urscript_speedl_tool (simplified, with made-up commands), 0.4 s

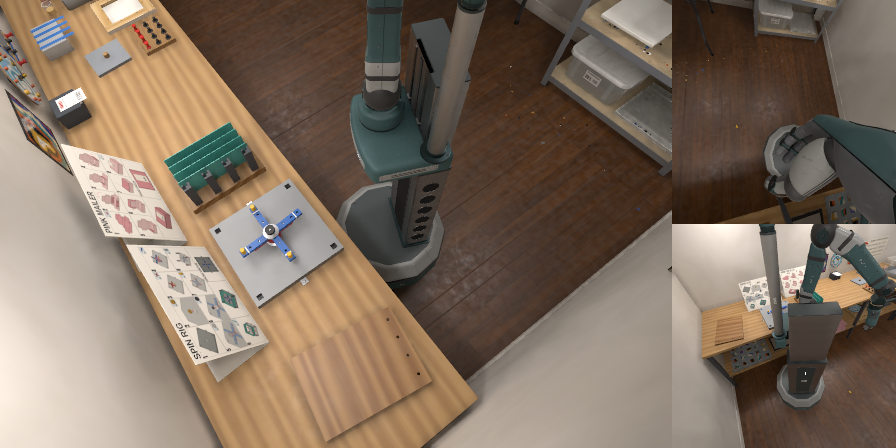R 62 982 1200, -58 79 17, 78 61 -13, 30, tips 15 25 124, 24 69 125, 6 69 125. Base. Camera 2100, -7 90 42, 100 8 0

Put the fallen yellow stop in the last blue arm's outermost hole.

speedl(in_tool([-0.002, -0.002, 0.002, 0.00, 0.00, 0.00]), a=5)
rq_move(176)
set_thumb([0.000, 0.000, 0.000])
set_index([0.000, 0.000, 0.000])
set_middle([0.000, 0.000, 0.000])
set_base([0.000, 0.000, -0.149])
